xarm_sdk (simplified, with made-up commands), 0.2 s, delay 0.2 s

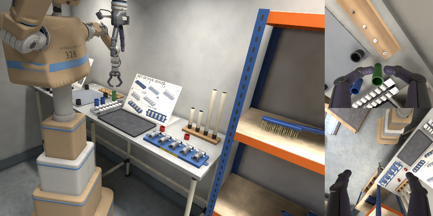R 363 -187 541, 0 0 -100, 0 100 0, 126, tips 0 -74 146, 0 74 147. L 109 636 103, -1 -1 -100, 94 33 -1, 19, tips 0 18 130, 0 -17 131. Base. Camera 599 -1031 670, -3 92 -39, 99 8 10
right.set_servo_cartesian([363.4, -187.1, 541.1, -180.0, -0.1, -180.0])
right.set_gripper_position(850)
right.move_thumb(0.0, -74.4, 146.1)
right.move_index(0.0, 73.7, 146.7)
left.set_servo_cartesian([108.9, 636.1, 103.2, -179.5, 0.5, 109.4])
left.set_gripper_position(125)
left.move_thumb(0.0, 18.0, 129.6)
left.move_index(0.0, -17.1, 130.7)
base.move(0.0, 0.0, 0.0)

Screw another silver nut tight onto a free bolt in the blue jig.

right.set_servo_cartesian([363.8, -187.0, 541.0, -180.0, -0.1, -180.0])
left.set_servo_cartesian([84.9, 680.7, 55.2, -179.5, 0.0, 115.4])
left.set_gripper_position(124)
left.move_thumb(0.0, 17.5, 129.6)
left.move_index(0.0, -16.9, 130.7)
base.move(-0.2, 0.1, 0.0)
